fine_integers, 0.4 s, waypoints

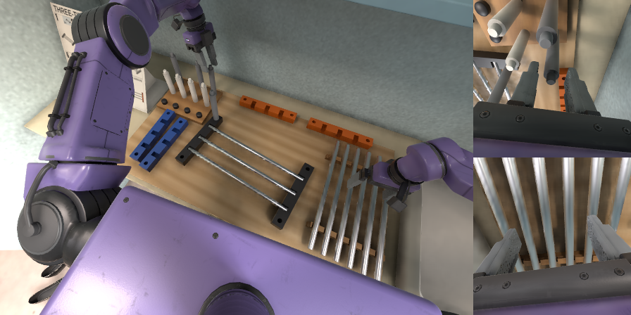R 399 -300 84, 0 0 -100, 0 100 0, 94. L 646 324 169, -9 -24 -97, 94 -34 0, 38. Base. Head 20 64. Camera 108 21 635, 41 15 -90, 34 -94 0
39923,-30028,8420,25,31407,6,9400,64577,32445,16888,24340,17104,-3174,3790,0,0,0,3486,11148

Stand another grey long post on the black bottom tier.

39945,-30035,8405,27,31405,2,9400,64203,31378,12926,24338,17110,-3157,3790,8,0,0,3486,11148
